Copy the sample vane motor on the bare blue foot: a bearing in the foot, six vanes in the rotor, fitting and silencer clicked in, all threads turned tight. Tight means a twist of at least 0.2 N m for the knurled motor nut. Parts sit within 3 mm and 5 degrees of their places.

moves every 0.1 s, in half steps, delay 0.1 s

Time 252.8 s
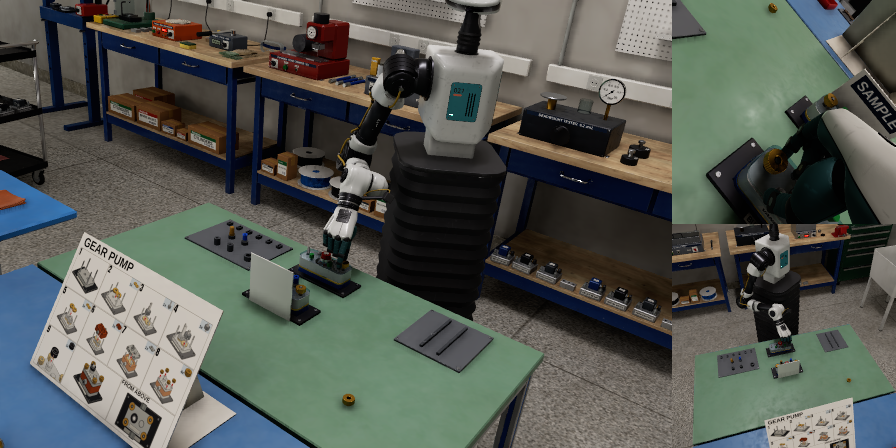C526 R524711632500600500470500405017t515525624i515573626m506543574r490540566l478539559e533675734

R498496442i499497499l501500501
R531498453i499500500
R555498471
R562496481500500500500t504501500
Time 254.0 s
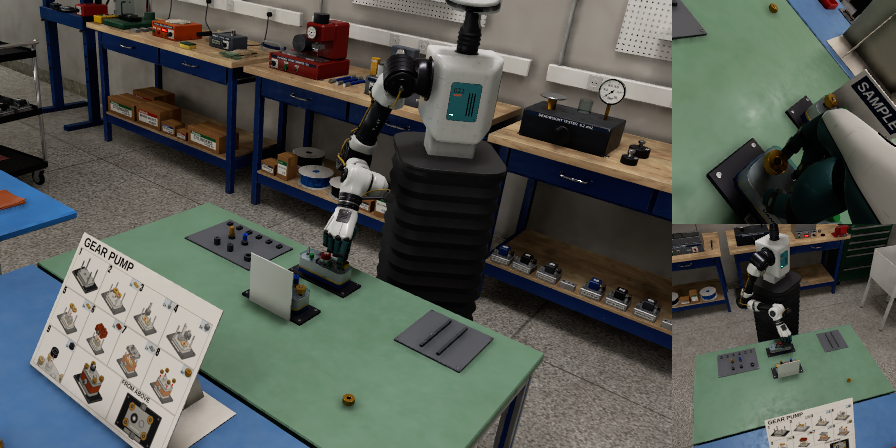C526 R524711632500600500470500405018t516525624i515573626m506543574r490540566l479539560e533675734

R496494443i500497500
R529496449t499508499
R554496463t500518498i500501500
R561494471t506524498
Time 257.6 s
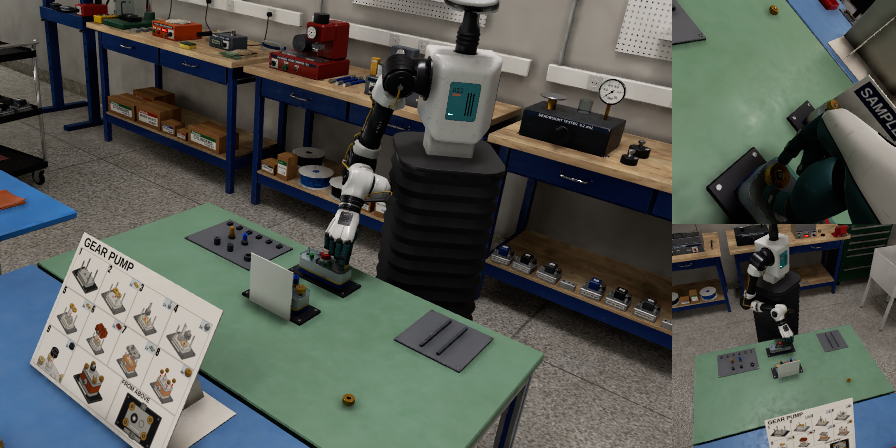C526 R527710627500600500470500405012t517528624i515569625m506543574r490540566l479539560e537678729

R484498530t499497500
R463500515t498495501
R459500478i500490499
R476498447i500494499
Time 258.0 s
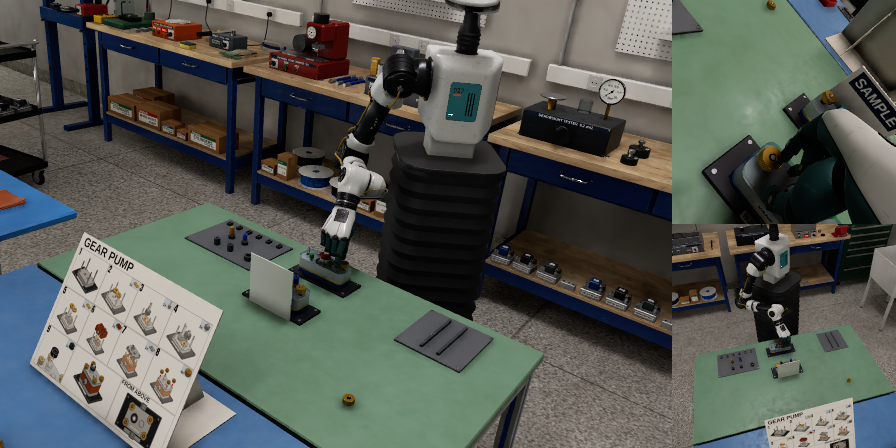C526 R523711632500600500469500405015t516526624i515571625m506543574r490540566l479539560e530674734

R512498445t499499500i500499500
R543498463
R560498478
R562496492
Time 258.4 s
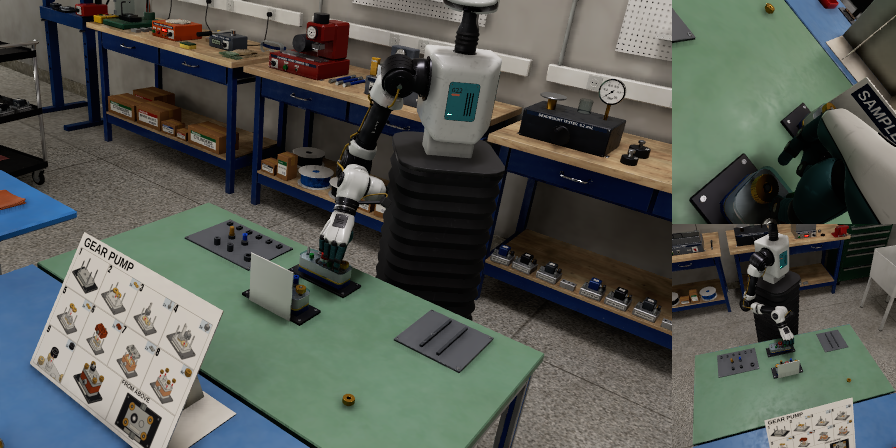C526 R525711624500600501470501405020t505521624i515569625m506543574r490540566l479539560e534677725

R554496521t514508500
R529496549t511512499
R491500551t502503500
R460498534t499500500
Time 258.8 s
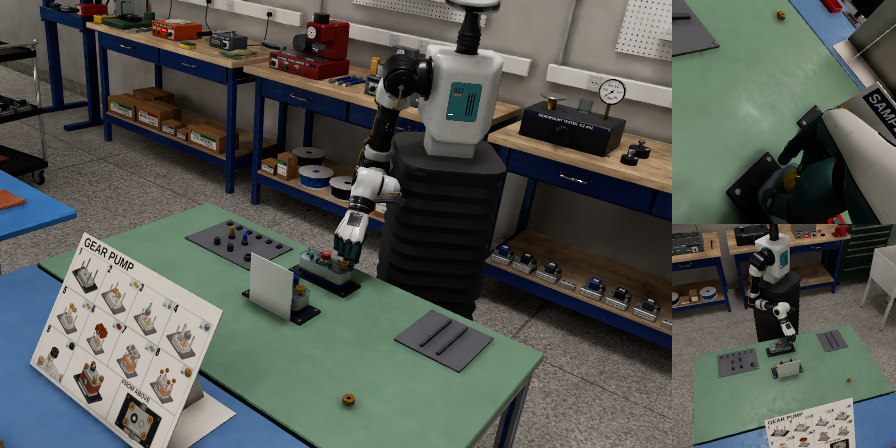C526 R533710627500600500469500405016t517525624i515569625m506543574r490540566l479539560e548680727

R443498519t497499500
R439500510t498499500i499496499
R452500478i499489499
R479496448i499494499
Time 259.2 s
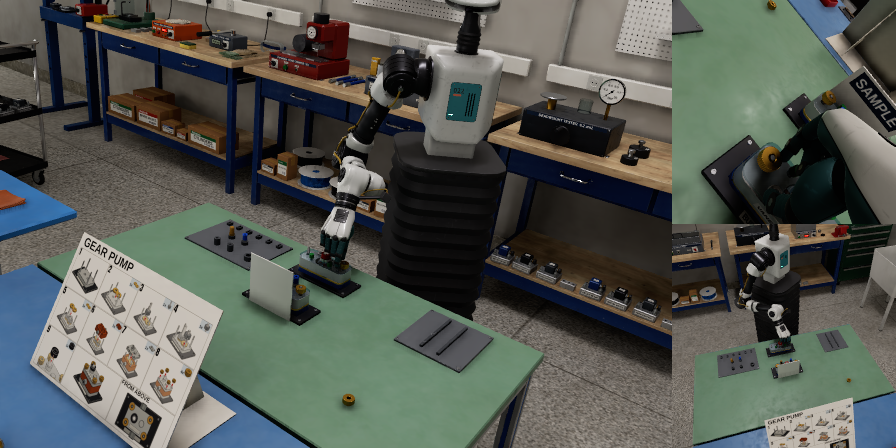C526 R523711631500600500470500405017t515525624i516570625m506543574r490540566l479539560e530674734

R515496446i499499500
R545498462
R560498478i500501500
R562498492t508503500
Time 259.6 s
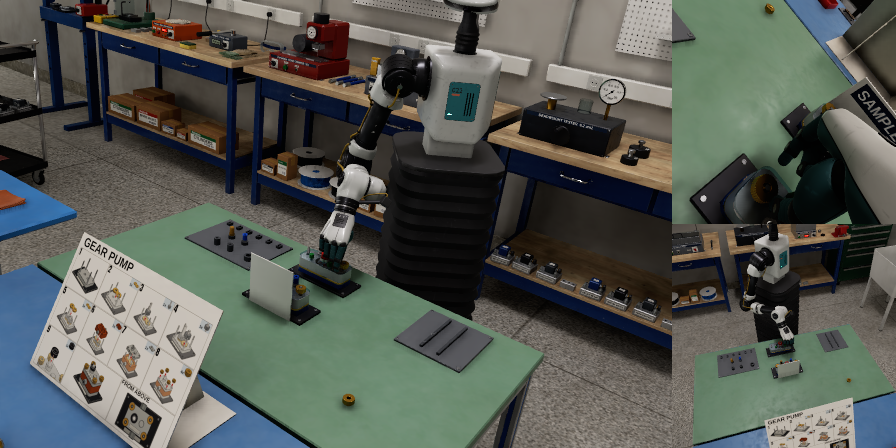C526 R525711624500600501470501405020t505520624i515568625m506543574r490540566l479539560e534677725

R552496522t514509500
R526498548t510511499
R491500551t502503500
R460500536t498500500
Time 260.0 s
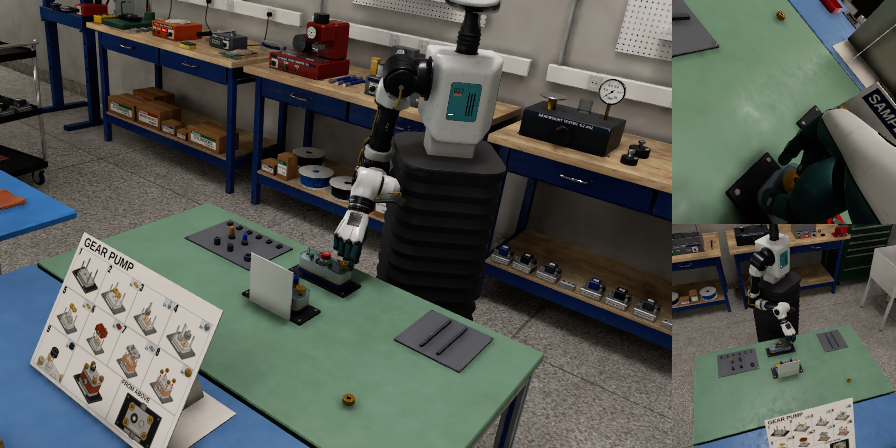C526 R533710628500600500469500405015t518526624i515569625m506543574r490540566l479539560e548680727

R446498520
R439500510
R452500478t499499500i499489499
R477496449i500493499
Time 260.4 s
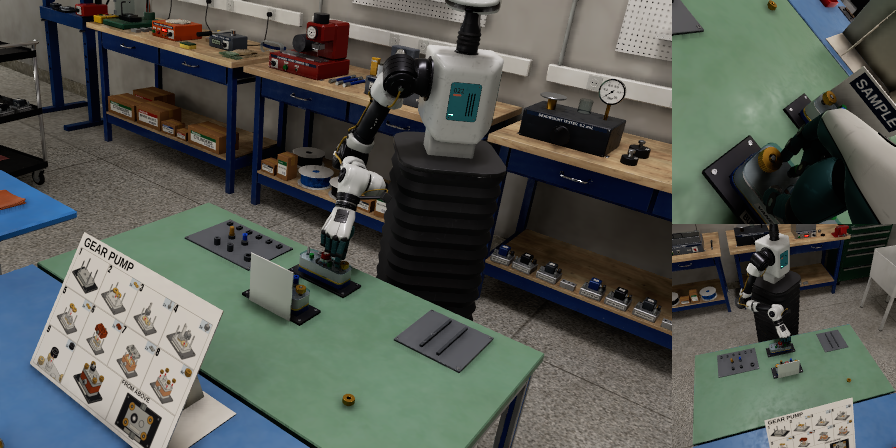C526 R523711631500600500470500405016t515525624i515571625m506543574r490540566l479539560e530674734

R515496446i500498500
R545498462i500501500
R560498478
R562496492t508502501
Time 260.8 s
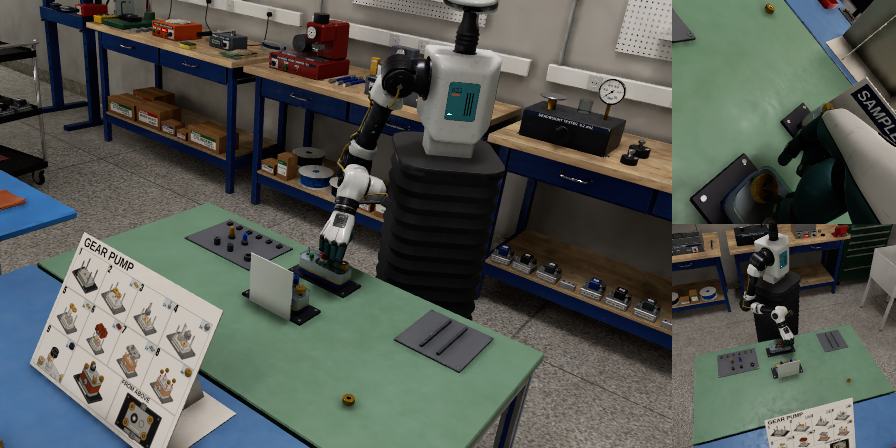C526 R523711624500600500469500405018t508523624i515568625m506543574r490540566l479539560e534678725

R550496523t514509501
R528498547t511511500
R490500549t502503500
R462500533t498500500
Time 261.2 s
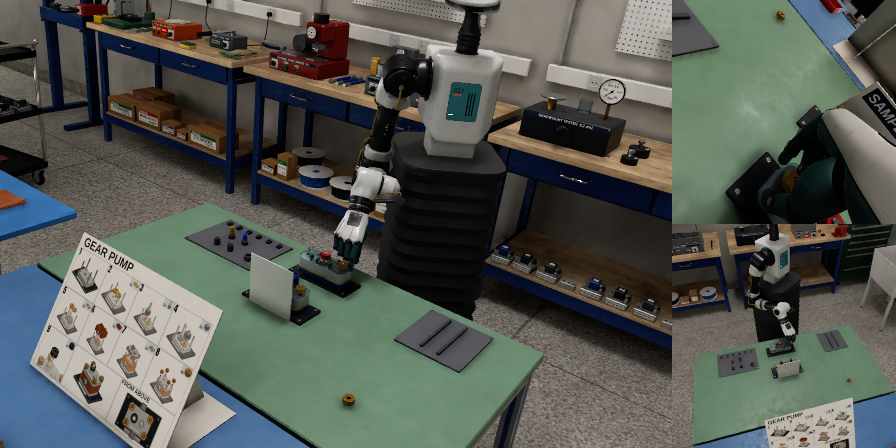C526 R533710628500600500469500405015t518526625i515569625m506543574r490540566l479539560e548680727

R444498521
R439500510
R450500479i498490499
R477498449i499492499
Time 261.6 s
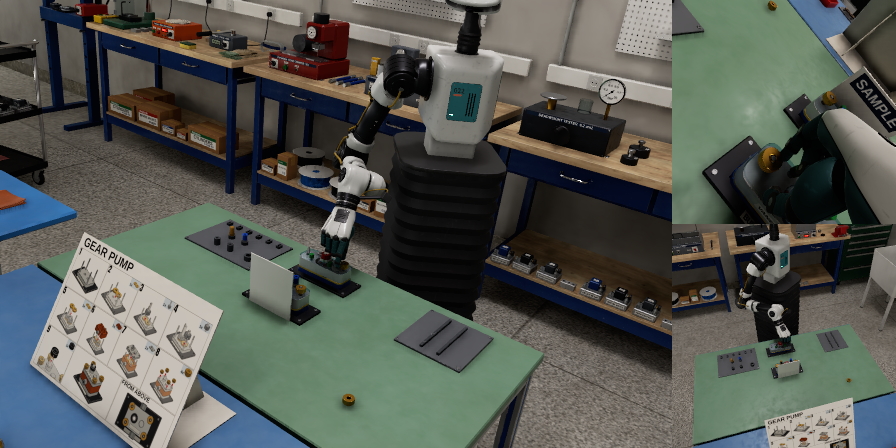C526 R523711631500600500470500405017t515525625i515572626m506543574r490540566l479539560e530674734

R513498447i499498500
R539498469
R540498503
R528496521t507502500
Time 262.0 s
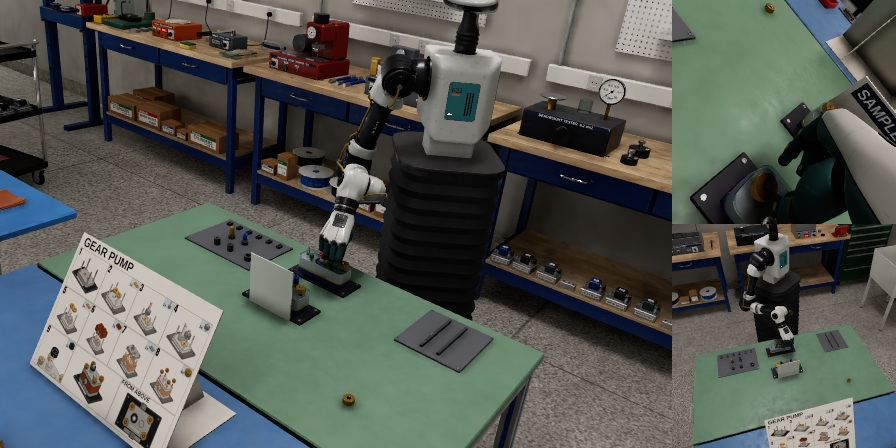C526 R524711624500600501470501405018t506522624i515568625m506543574r490540566l479539560e533677726

R515496520t512503500
R506496509t507504499i500501500
Rt501501500
Rt498500500
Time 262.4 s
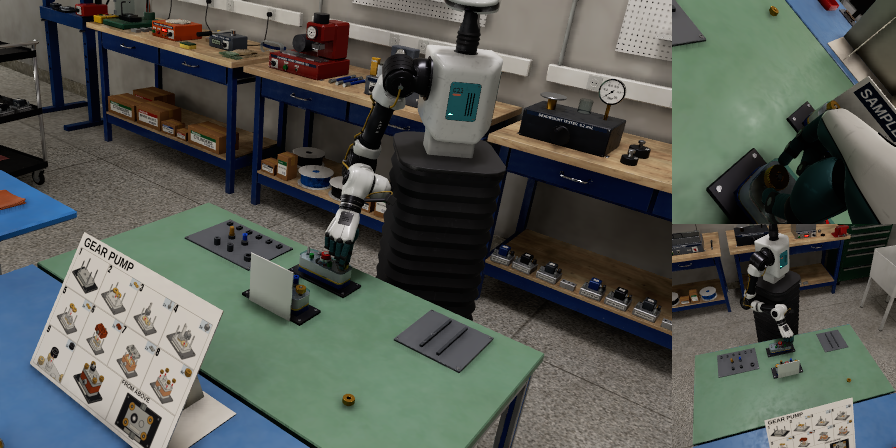C526 R527710627500600500470500405015t517526624i515569626m506543574r490540566l479539560e537678729

Rt498499500
hold
hold
R503500501
hold
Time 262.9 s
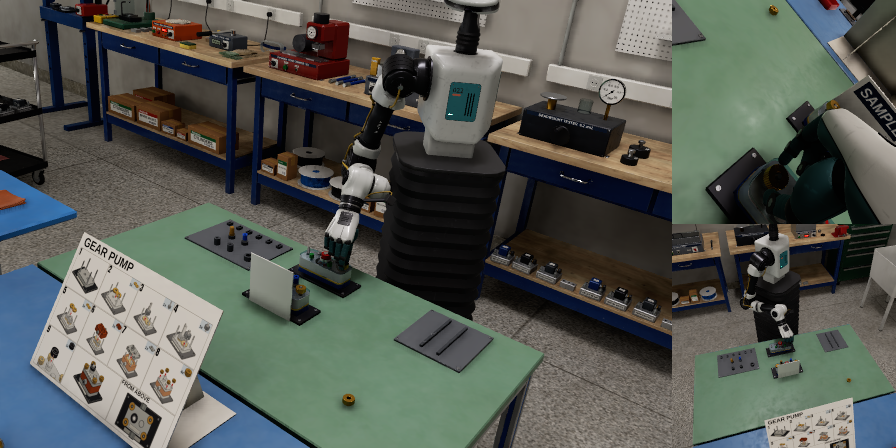C526 R527710627500600500469500405016t515525624i515569626m506543574r490540566l479539560e537678729

hold
hold
R502468499t499496500i500503500
R502444499
R503448497t500497500i500503500
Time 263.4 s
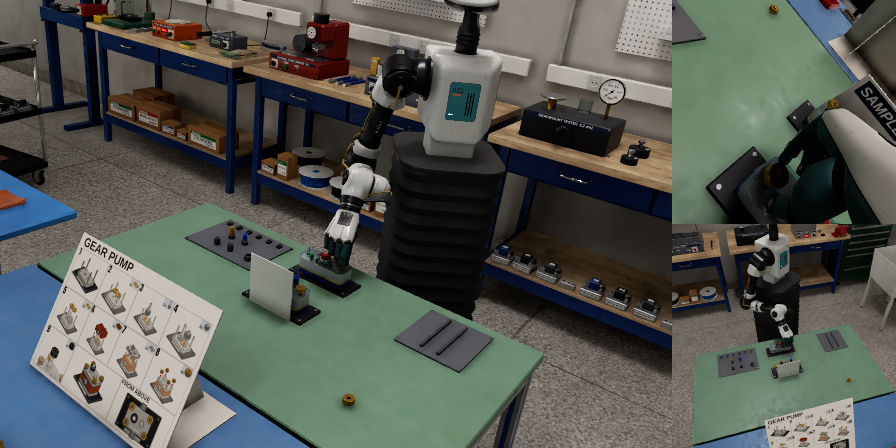C526 R527710628500600500469500405017t515524624i515569626m506543574r490540566l479539560e537678729

R504476498
hold
hold
hold
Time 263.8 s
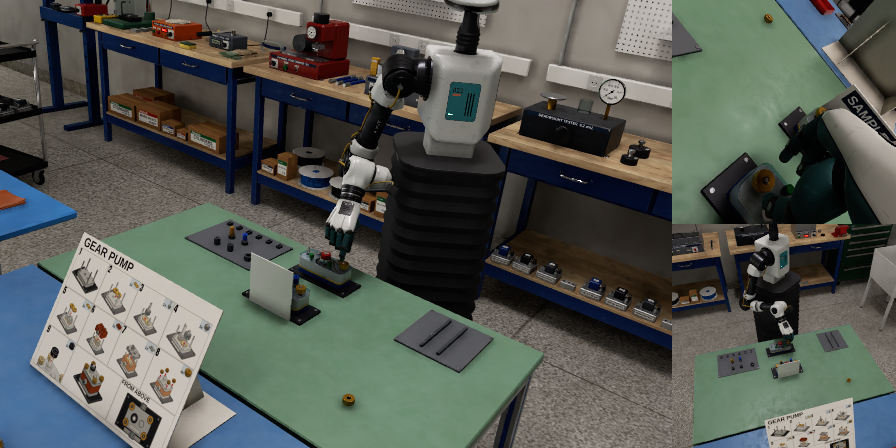C526 R527703628500600500469500405021t515521624i515572626m506543574r490540566l479539560e535677727

B503501502
B510504509
B520508520
B531512530
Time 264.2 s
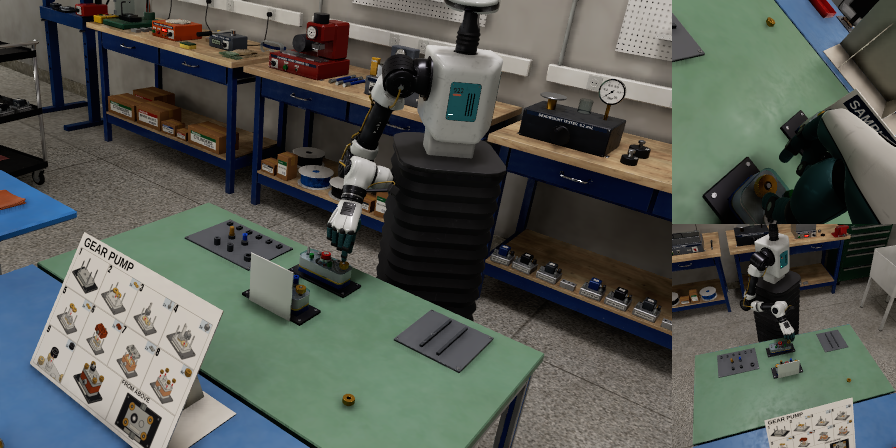C526 R529703625500600500471500404021t515521624i515572626m506543574r490540566l479539560e535677725

B540515538
B545517543
B548519545
R501498504 B547519545
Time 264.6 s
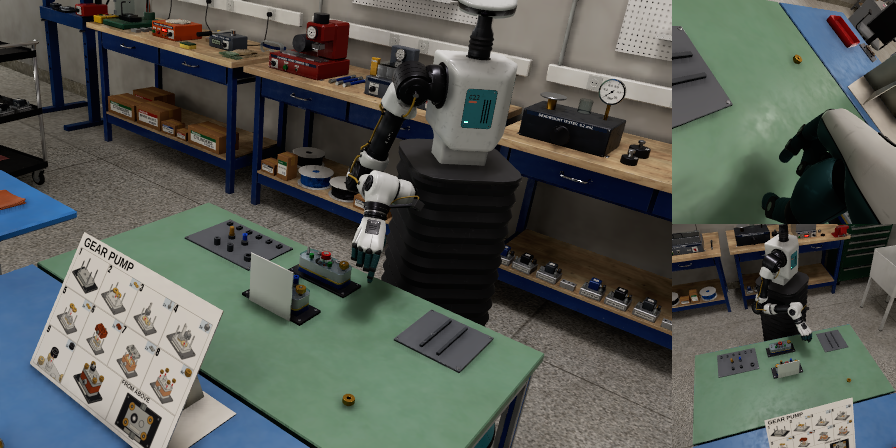C526 R543703603500600500480500402021t515521624i515572626m506543574r490540566l479539560e541678702

B544518543
B538515537
B530512529
B520507519
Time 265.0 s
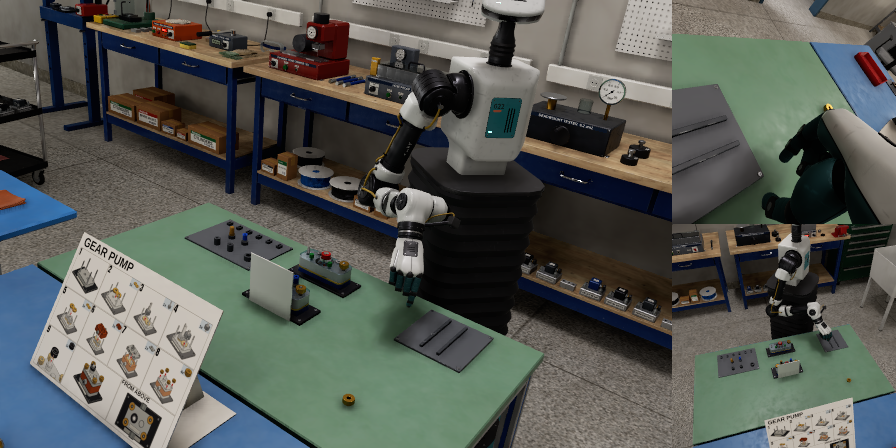C526 R567703576500600500493500400021t515521624i515572626m506543574r490540566l479539560e549677678

hold
hold
hold
hold
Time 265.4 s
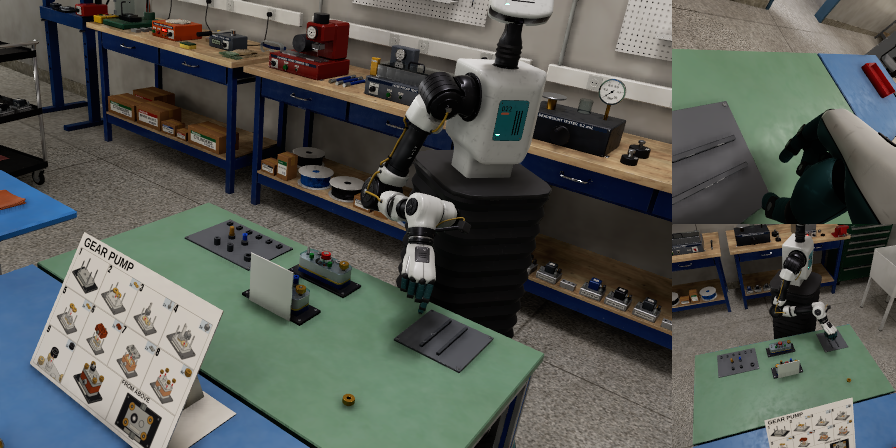C526 R570703572500600500495500400021t515521624i515572626m506543574r490540566l479539560e551677671

hold
hold
hold
hold
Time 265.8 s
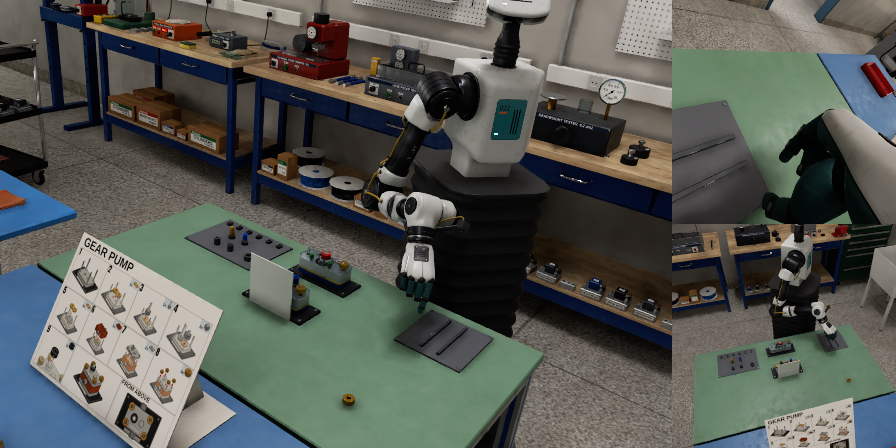C526 R570703573500600500495500400021t515521624i515572626m506543574r490540566l479539560e552677671

hold
R488486481
R475476457
R455472427500498500500
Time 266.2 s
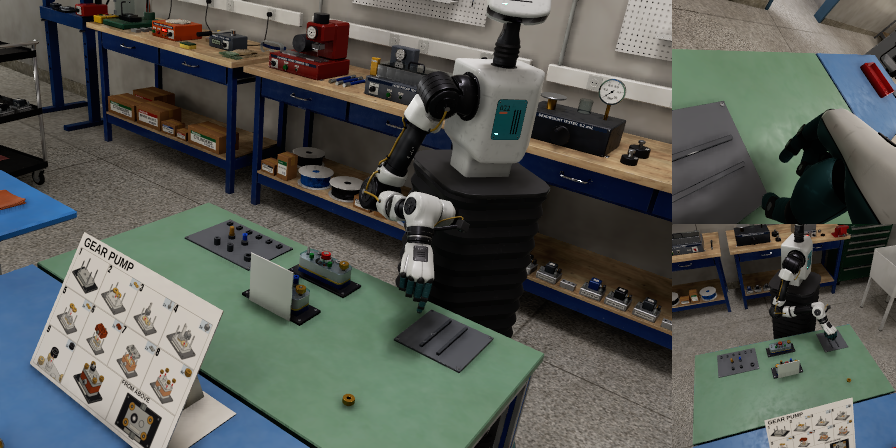C526 R569702571500600500495500400021t515521624i515572626m506543574r490540566l479539560e550677670

R442478408
R430484392
R425492384
R423500383498498500500
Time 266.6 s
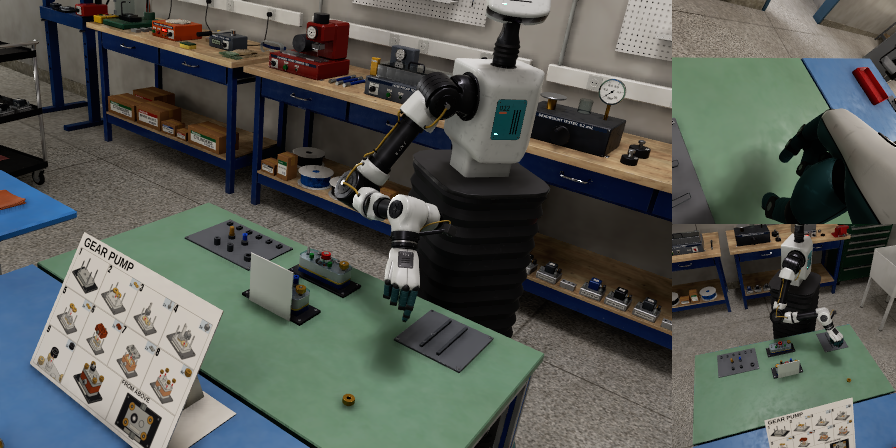C526 R557699553500600501496501400021t515521624i515572626m506543574r490540566l479539560e533668653

R423508383
R423518383
R425530384498498502500
R432544393
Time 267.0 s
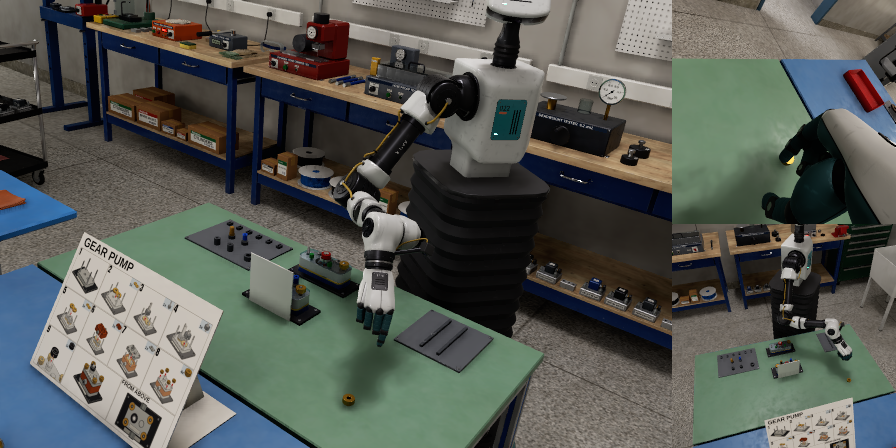C526 R542701530501600501497501400021t515521624i515572626m506543574r490540566l479539560e531664636

R440556407498498502500
R455564431498498500500
R470566453
R487562475498498502500
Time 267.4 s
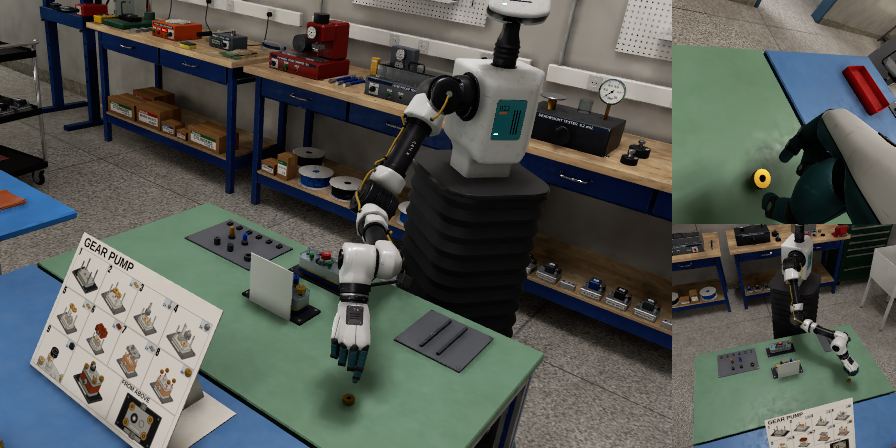C526 R530712513501600501499501400021t515521624i515572626m506543574r490540566l479539560e541661618

R497554490
R502534500
R504516503
hold
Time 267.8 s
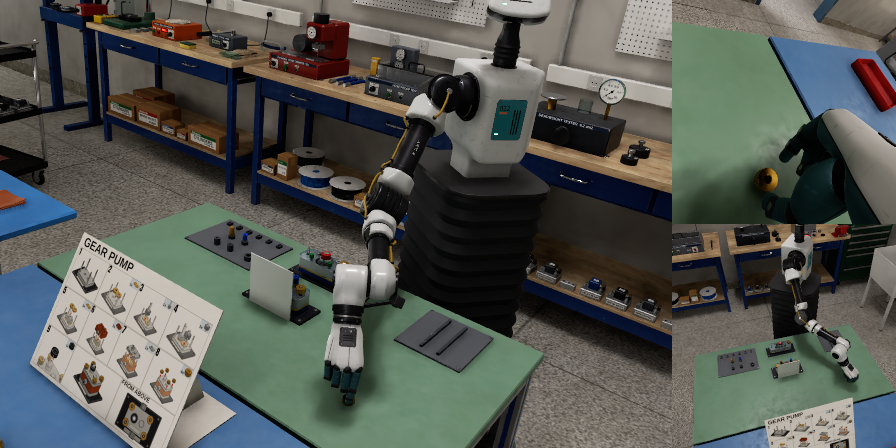C526 R529721510500600500499500400021t515521624i515572626m506543574r490540566l479539560e547660611

hold
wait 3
R502494504
hold
hold
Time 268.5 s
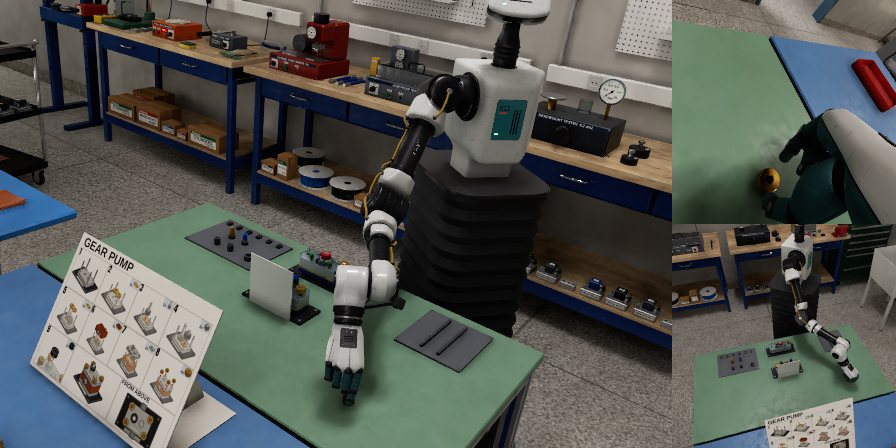C526 R529722510500600500500500400021t515521624i515572626m506543574r490540566l479539560e548660611

R500494502
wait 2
R502502504
R502508504
R505516505
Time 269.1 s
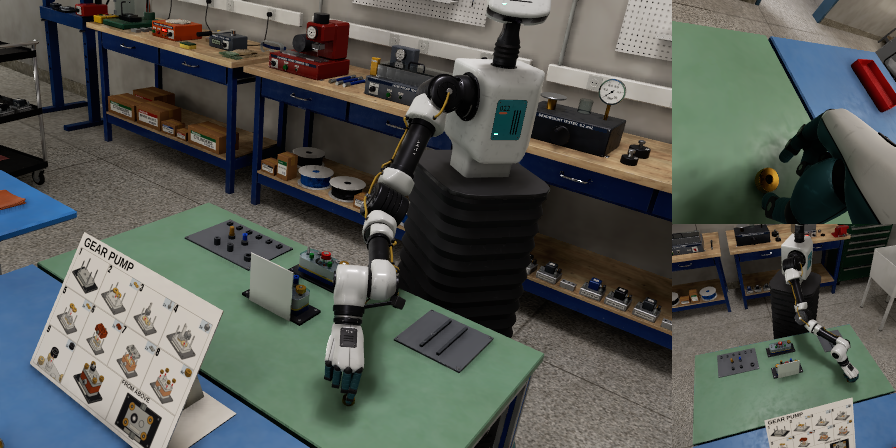C526 R529722510500600500500500400021t515521624i515572626m506543574r490540566l479539560e547660611

R502520504
R502518504
R502510502
hold
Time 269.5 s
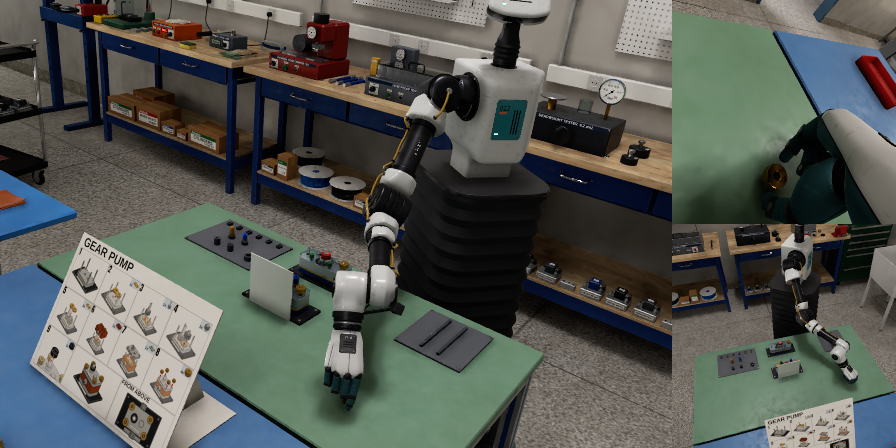C526 R529726511500600500500500400021t515521624i515572626m506543574r490540566l479539560e549660610

hold
hold
hold
Rt500505500i500494500
hold
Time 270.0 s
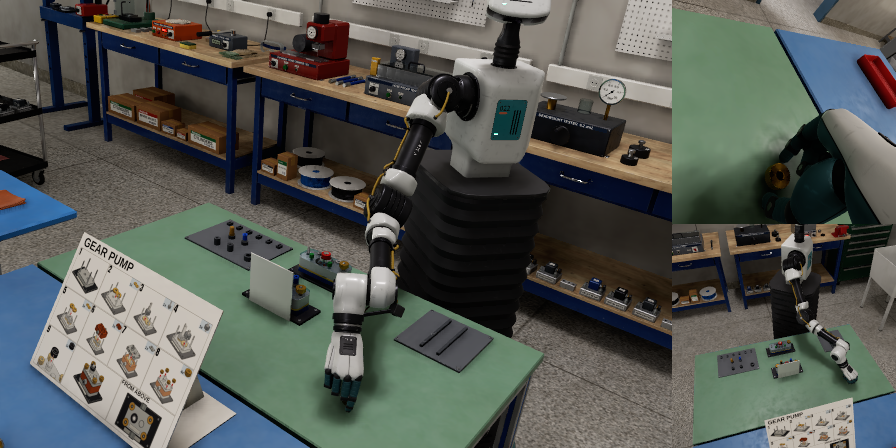C526 R529727511500600500500500400021t515521624i515572626m506543574r490540566l479539560e550660610

Ri500494500
Rt500504500i500494500
Ri500494500
Rt500503500i500496499
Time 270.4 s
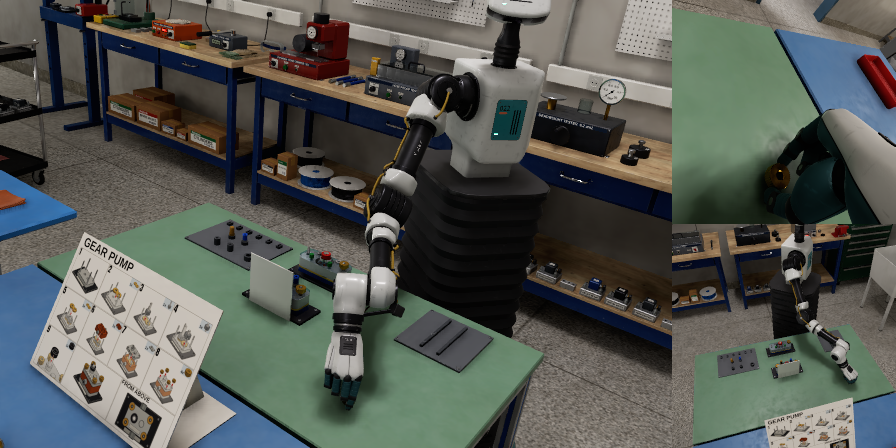C526 R529727511500600500500500400012t515527624i515566626m506543574r490540566l479539560e549660610

Rt500502500i501495499
Rt500507498i501492497m500500498r500500498l500500498
Rt501511497i502488497m500500497r500500497
Rt501512497m500500497l500500497
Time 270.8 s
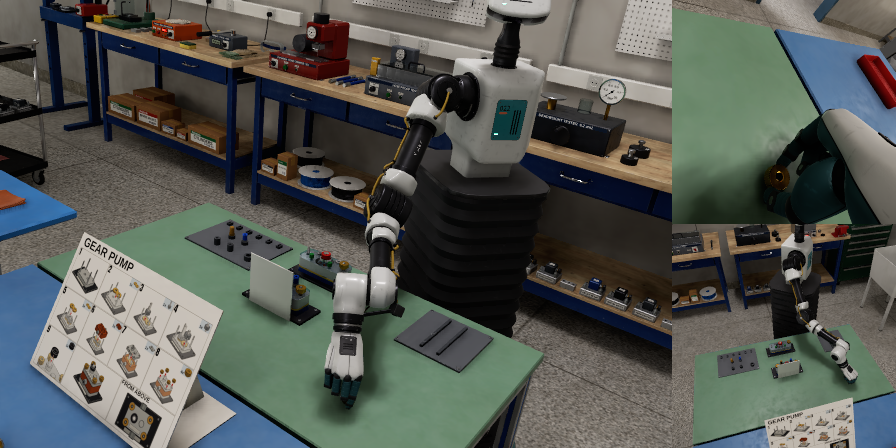C526 R529726511500600500500500400011t515527624i515563625m506543573r490540565l479539559e549660610

R502492504m500500497r500500497
R502480504m500500497r500500497l501500497
R500462502i501489496m500500497
R500444502m500500497r500500497l501501498
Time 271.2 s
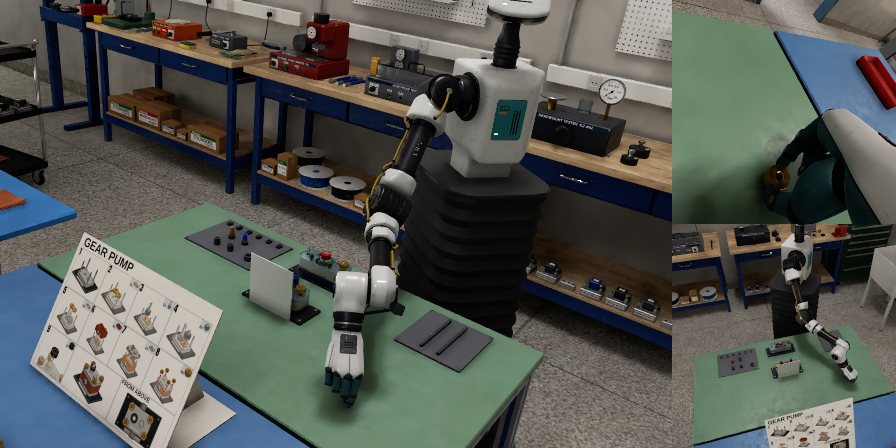C526 R529725511500600500499500400011t515527624i516563626m506543570r490540561l479539556e549660611

R502430502m500500497l500500498
R502412504
R502392504i502489497m500500497r500501497l500500498
R502376502
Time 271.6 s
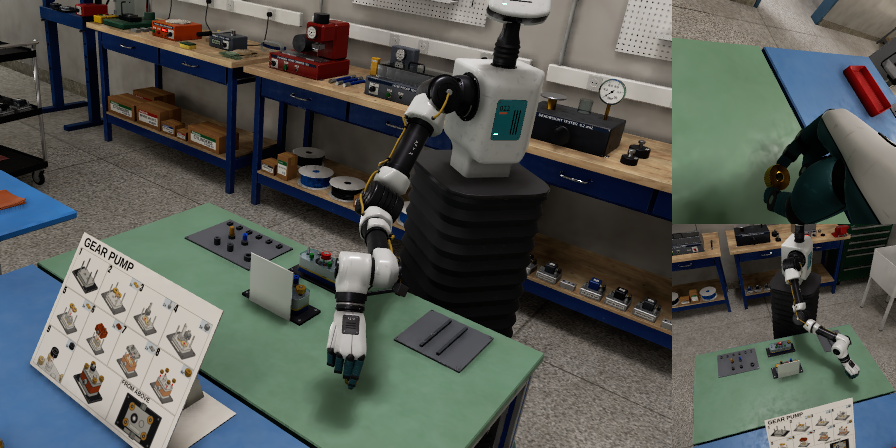C526 R529711511500600500499500400011t516527624i515563625m506543566r490540559l479540554e544660614

R502372502
R500382502m500501498r499501499l500501499
R500400502
R500440502
